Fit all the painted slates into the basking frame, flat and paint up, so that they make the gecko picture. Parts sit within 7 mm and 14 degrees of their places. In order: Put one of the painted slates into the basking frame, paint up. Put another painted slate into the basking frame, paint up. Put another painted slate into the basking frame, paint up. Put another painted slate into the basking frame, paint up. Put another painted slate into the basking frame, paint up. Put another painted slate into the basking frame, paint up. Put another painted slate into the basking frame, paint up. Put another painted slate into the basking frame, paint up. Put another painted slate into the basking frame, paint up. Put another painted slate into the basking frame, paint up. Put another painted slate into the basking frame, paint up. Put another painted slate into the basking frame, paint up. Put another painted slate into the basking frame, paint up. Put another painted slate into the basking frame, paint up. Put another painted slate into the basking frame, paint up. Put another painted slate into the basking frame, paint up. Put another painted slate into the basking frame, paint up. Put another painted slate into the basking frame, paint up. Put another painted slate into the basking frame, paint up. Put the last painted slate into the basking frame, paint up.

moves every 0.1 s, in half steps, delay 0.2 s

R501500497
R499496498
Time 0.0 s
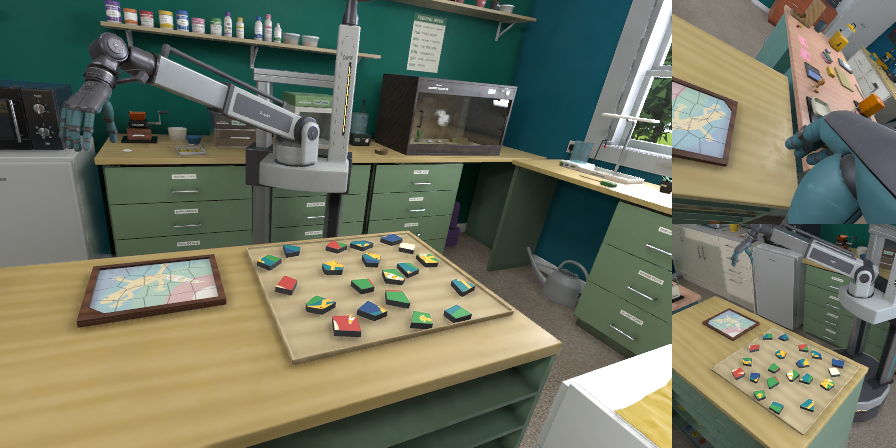C522 R363551473500600499495499400093t515490622i521603619m504605623r487605619l472601598e377510519

R500484500e500484500
R500470500e499470503
R501456497e500456500
R501450497e499450498
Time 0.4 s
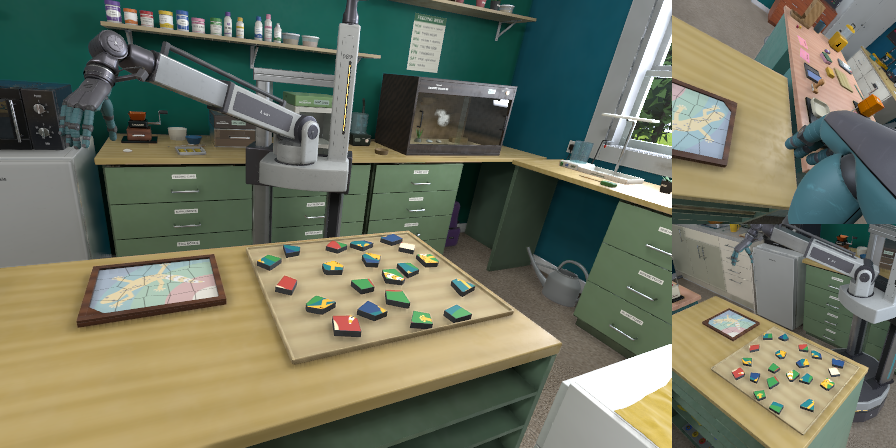C522 R363548473500600499495499400093t515490622i521603619m504605623r487605619l472601598e377509519

R501448497e500448500
R500456500e500456500
R500458500e500456500
R499456498e500454500
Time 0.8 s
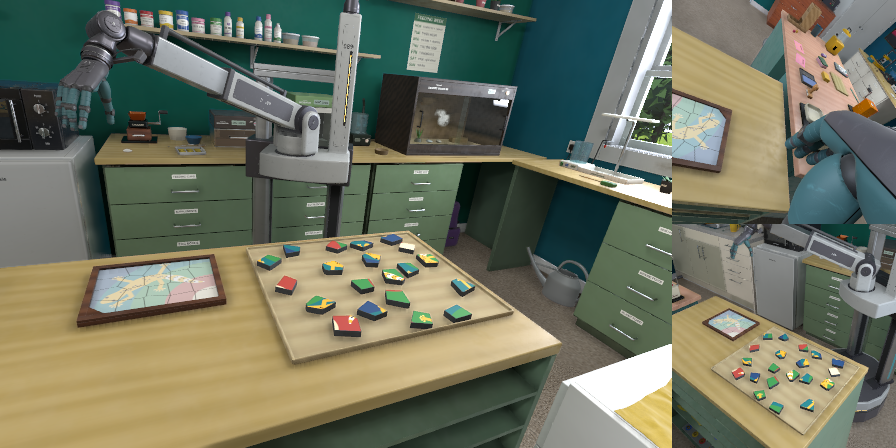C522 R363538473500600499495499400093t515490622i521603619m504605623r487605619l472601598e377499519

R501454497e501454497
R501452497e500452500
R502458499e500458500
R500464500e500462500
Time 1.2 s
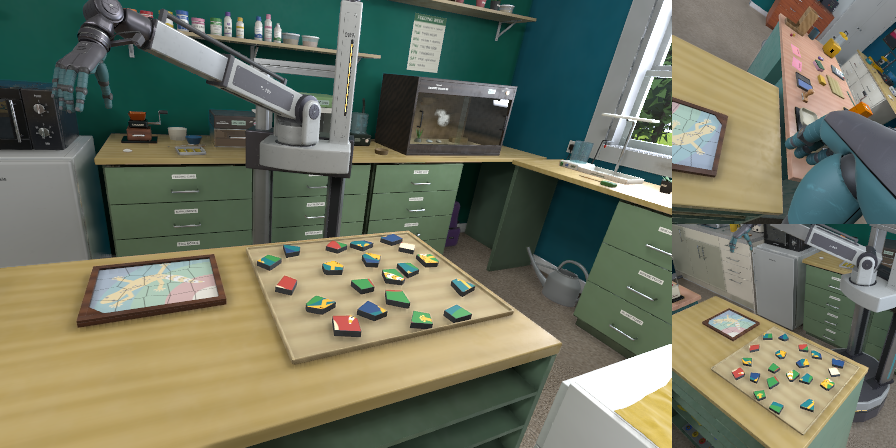C522 R363529473500600499495499400093t515490622i521603619m504605623r487605619l472601598e376489519

R499472498e500470500
R501484497e500482500
R501494497
hold
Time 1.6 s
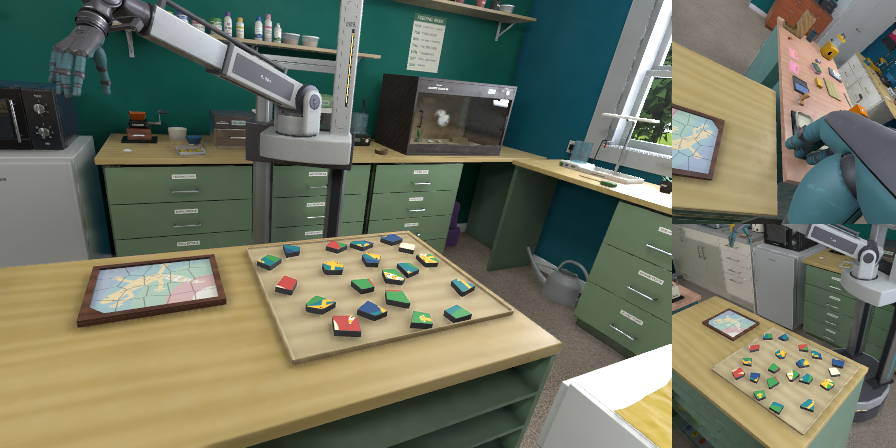C522 R363522473500600499495499400093t515490622i521603619m504605623r487605619l472602598e376481519

hold
hold
hold
B505502500
B517508500
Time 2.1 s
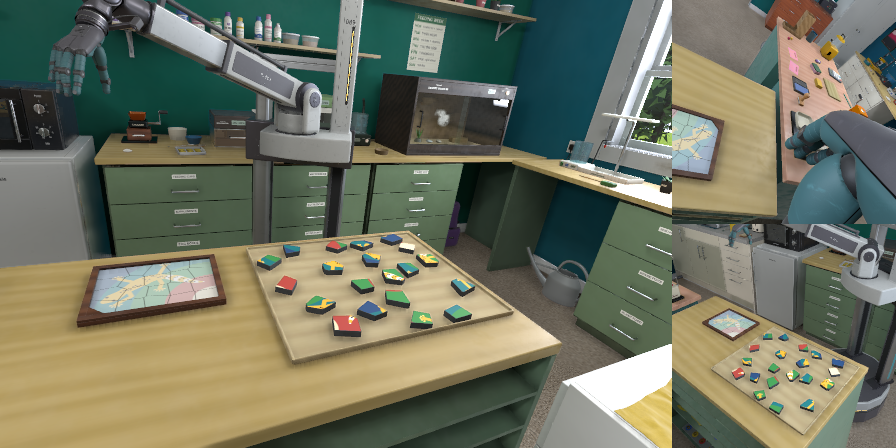C522 R363522473500600499495499400093t515490622i521603619m504605623r487605619l472602598e377480519

B532515500
B543520500
B549523500
B549523500
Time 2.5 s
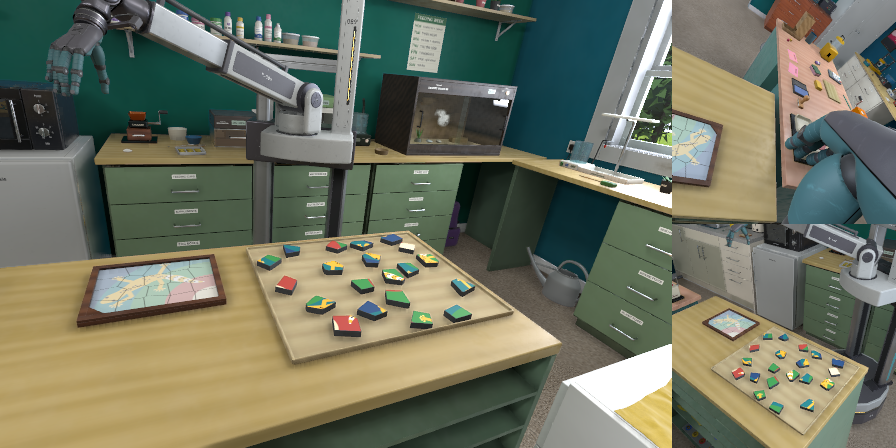C522 R365521467500600499495499400093t515490622i521603619m504605623r487605619l472602598e379480512

B543520501
B531514501
B516507500
hold
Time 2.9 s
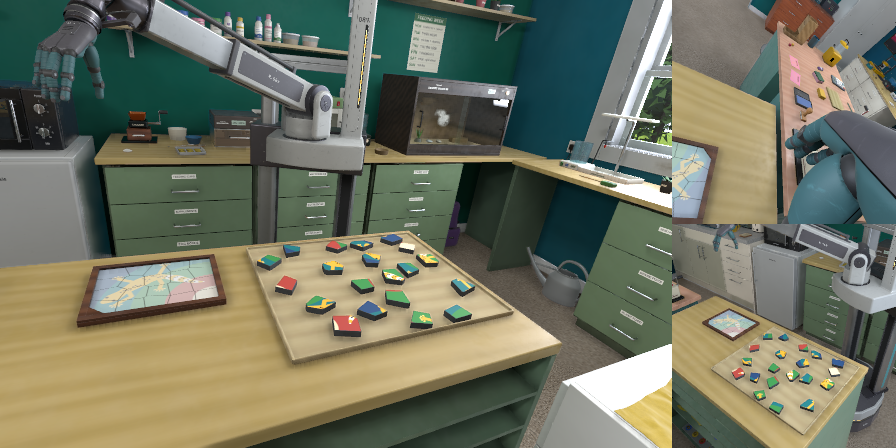C522 R374522446500600499495499400093t515490622i521603619m504605623r487605619l472602598e387480492

hold
hold
hold
hold
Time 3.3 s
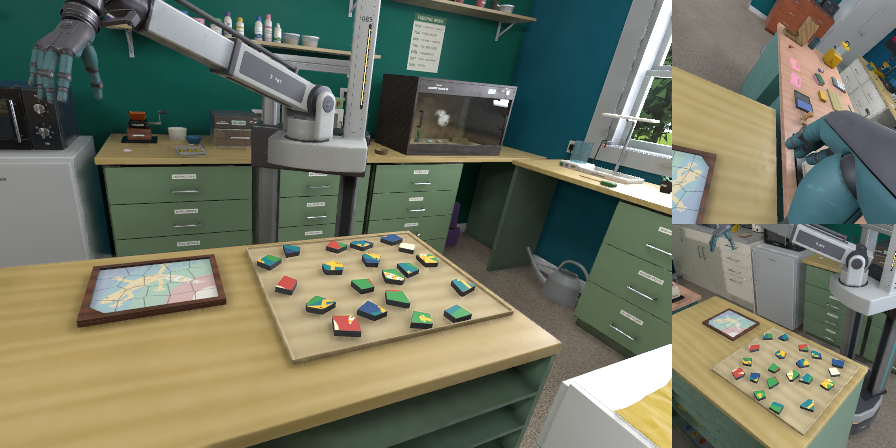C522 R376521443500600499495499400093t515490622i521603619m504605623r487605619l472602598e389480488

hold
Ri501500500r500490503l500497501
Ri502500500m501500500r500466500l501481506
Ri502500500m502500500r502439482l505453501
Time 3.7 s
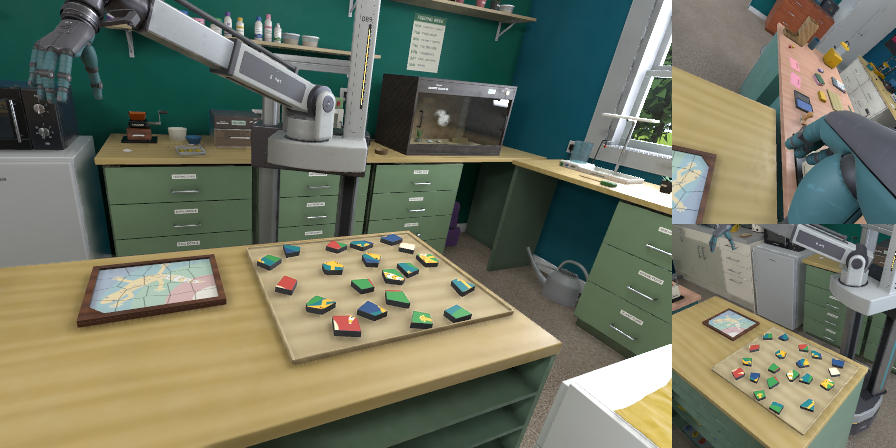C522 R376521442500600499495499400093t515490622i521603619m504605623r487605619l472602598e389480488

Rm502500500r504441460l509440479
Rr505466464l509454468
Rr503489479l506479476
Rr500497494l502495490
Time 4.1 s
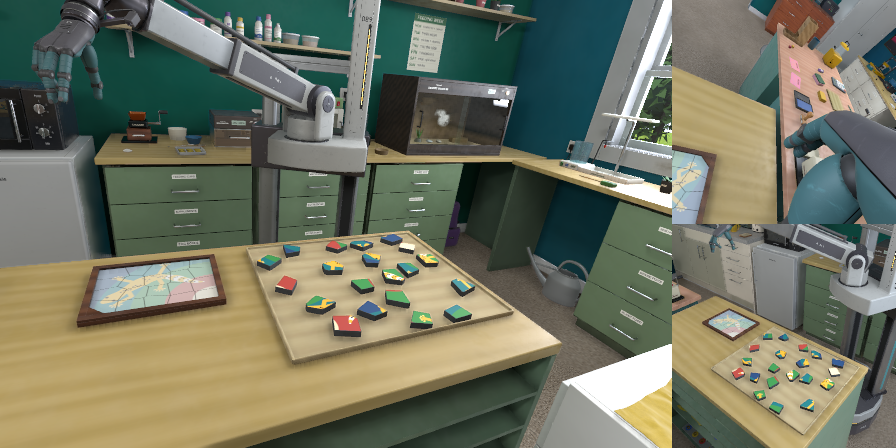C522 R376521442500600499495499400093t515490622i523603619m506605623r489544604l475554600e389480488

Rt500501500m500499500r500498494l501499494
R501516497t500504500i500497501m500496500l501499495
R501538497502498499500t500508500i500493502m500493500
R511566499502494499500t500510500i500491503m500490500
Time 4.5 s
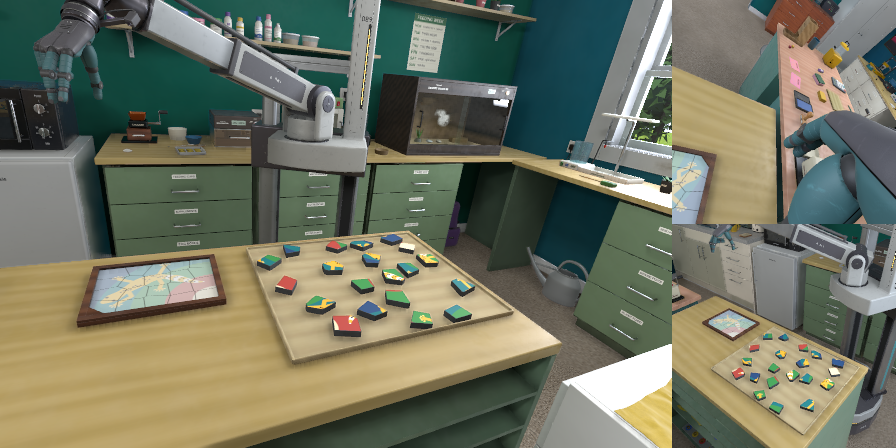C522 R376521442500600499495499400093t515490622i523603619m506605623r491532582l481533574e389480488

R521586500500490500500t500510500i500493502m500489500
R538596503500484500500t500510500i500493502m500490500
R553596506500476500500t500504500i500496501m500495500
R571590510500468500500t500503500i500495501m500497500
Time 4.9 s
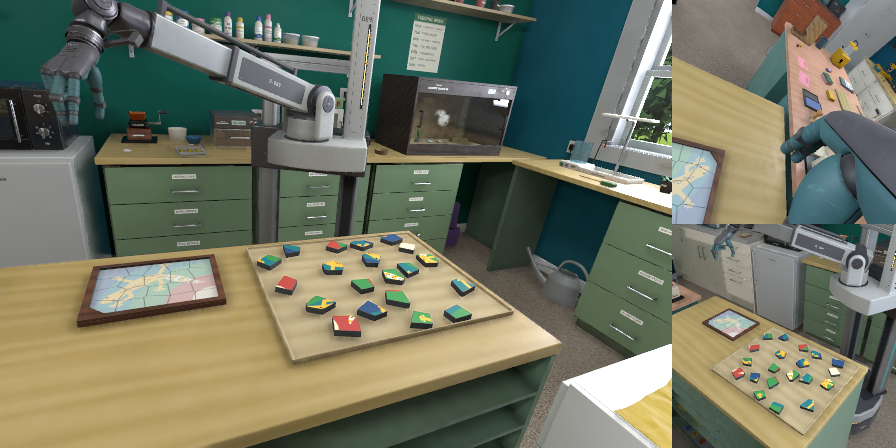C522 R378534442500600500499500400079t515501622i523595622m506594623r491532579l482532571e390491488

R580582514500464500500
R585572515500462500500i500499500
R588562516502460499500t500507500i500496501m500495500r500499498l501500499
R589554518502460499500t500499500i500501500m500499500r500500499l501500500
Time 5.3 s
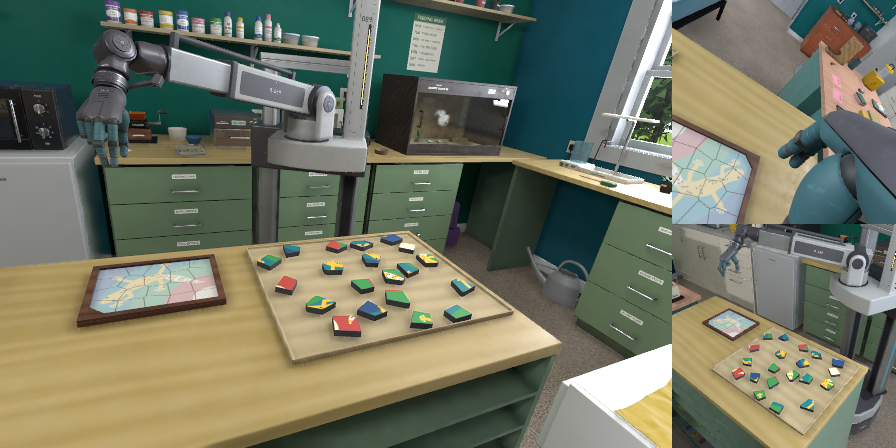C522 R391553444500600500520500402067t515507622i523589623m506588623r491532579l482532571e398507490

R588548521500460500500t500503500i500499500m500498500r500500499
R589542523500460500500t500498500m500502500
R589538523502460499500
R587536523501460497500
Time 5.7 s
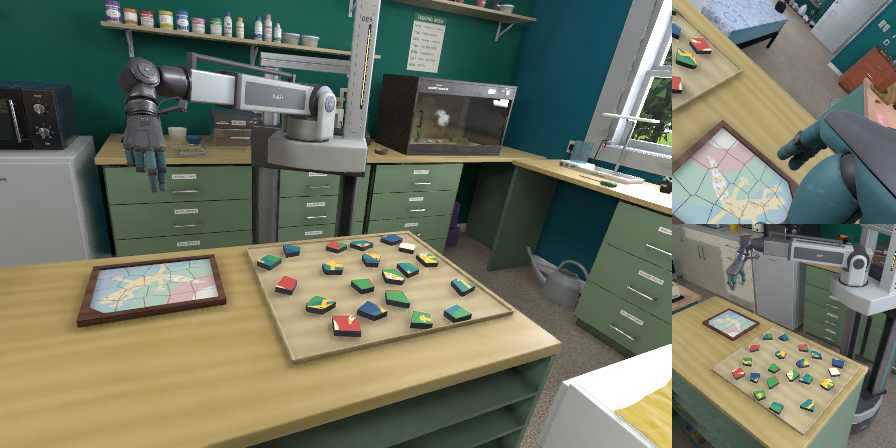C522 R409565448499600500547500412063t515509622i523588623m506586623r491531578l482532570e408517491

R588534525501460497500
R587530526502460499500
R587528526502460499500
R585526527501460497500
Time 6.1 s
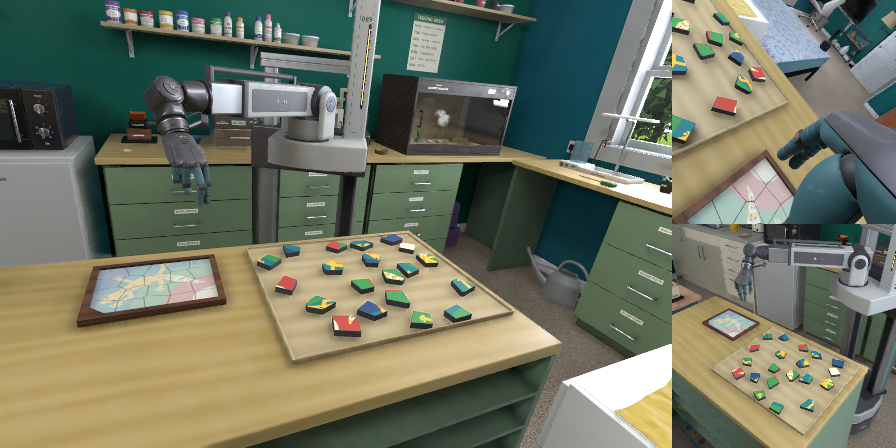C522 R428573454499600500570500429064t515508622i523587623m506587623r491531578l482532570e419524492

R585524527501460497500
R586524529502460499500
R584522530502462499500
R582522531500460500500
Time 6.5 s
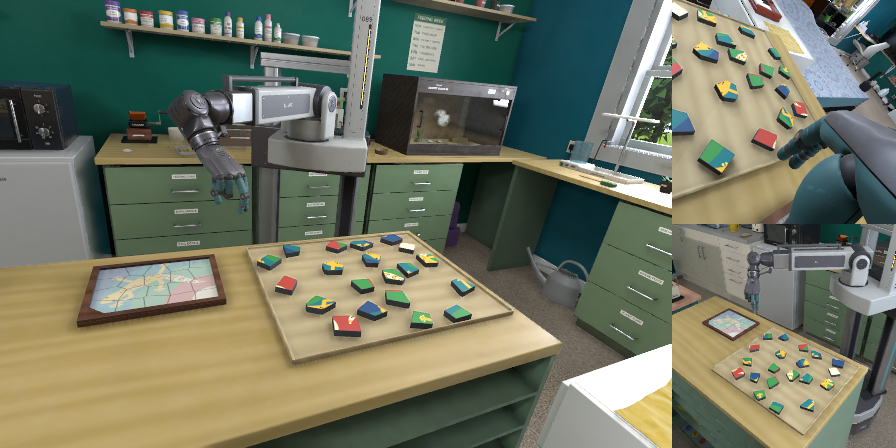C522 R446578459500600500588500452064t515508622i523587623m506587623r491531578l482532570e431528492

R582520531500460500500
R582518531502460499500
R581518532501460497500
R579518533501460497500
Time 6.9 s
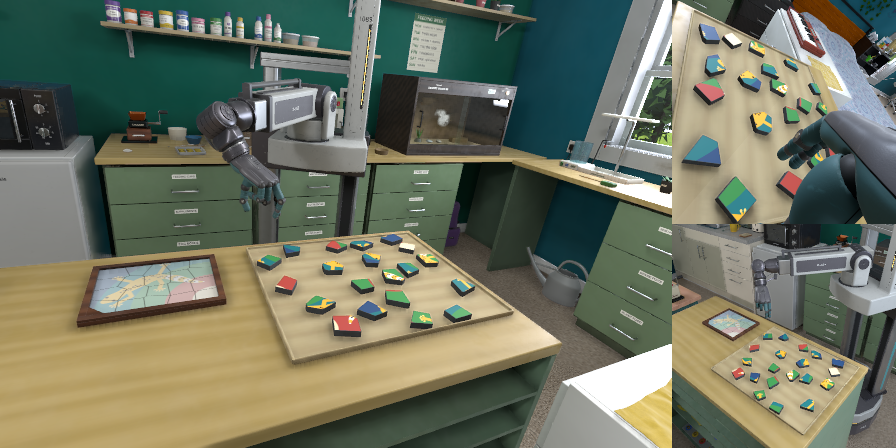C522 R464583466499600499598501479064t515508622i523587623m506587623r491531578l482532570e445532492

R579518533502462499500
R579518533502460499500
R577518534502460499500
R575518535501460497500
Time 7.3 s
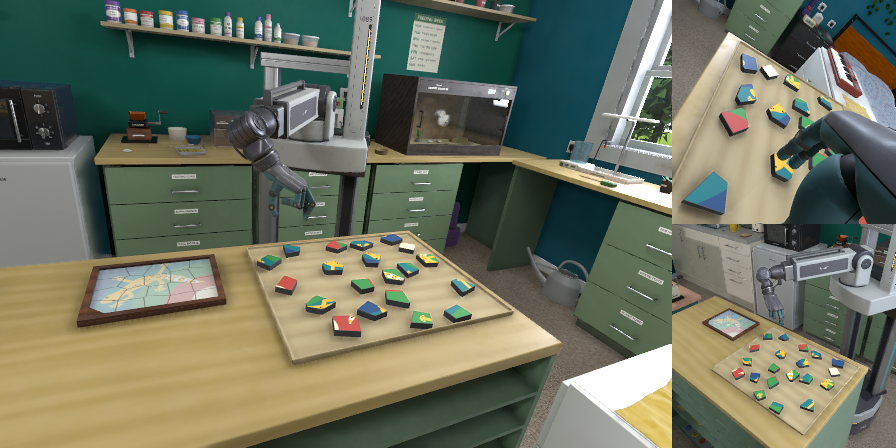C522 R481587473499600500600501507064t515508622i523587623m506587623r491531578l482532570e459535492

R575516535501462497500
R575516535502460499500
R575518535500460500500
R573518534500460500500
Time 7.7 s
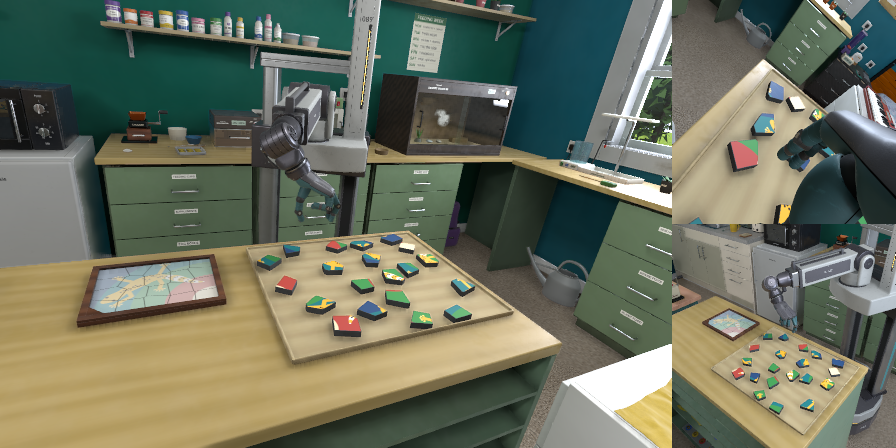C522 R497591480500600500594500535064t515508622i523587623m506587623r491531578l482532570e474538492

R571518535501462497500
R571520535501462497500
R571522535502460499500
R568524534502460499500
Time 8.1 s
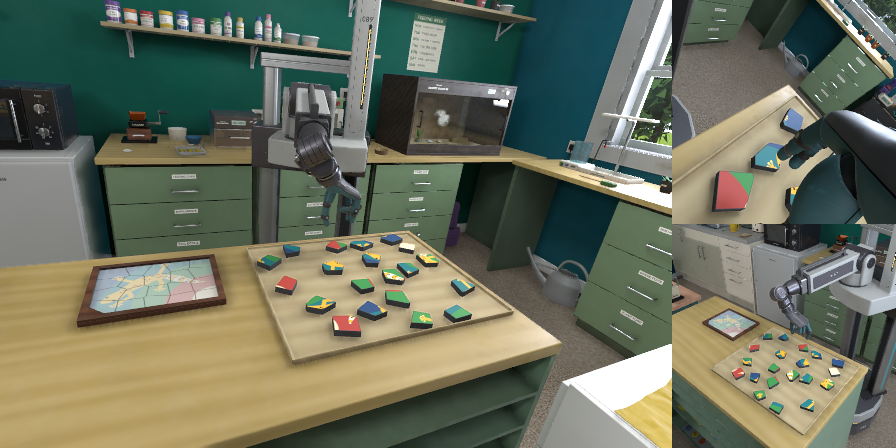C522 R513594488499600499580501560064t515508622i523587623m506587623r491531578l482532570e491541493

R565528533502462499500
R556530529501468497500
R544532522501476497500
R525528514500484500500
